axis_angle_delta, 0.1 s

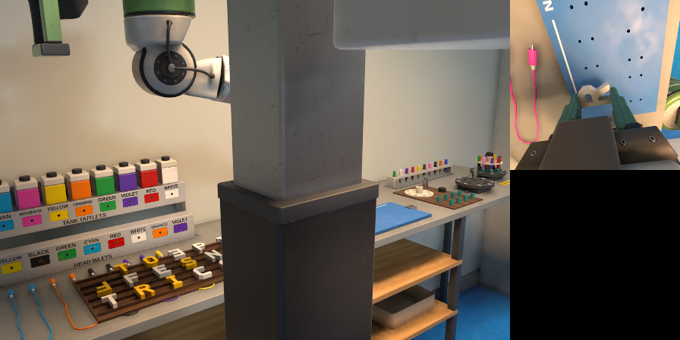R 506 -547 916, 0 0 -100, -100 2 0, 49. Base. Camera -542 381 1406, 80 -55 -23, -57 -82 -2

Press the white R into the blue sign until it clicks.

position: 0.0 0.0 0.0; rotation: -0.90 0.38 0.20 0.1; gripper: 3.9
